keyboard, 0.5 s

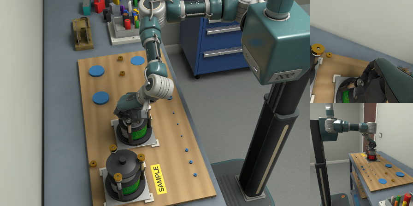R -94 925 780, 0 100 4, -95 -2 31, 6, tips 18 31 107, 18 61 108, 7 44 68, -10 42 60, -22 41 54. Base. Camera 1088, 0 73 68, 100 0 0

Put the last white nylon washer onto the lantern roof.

> f7 x4
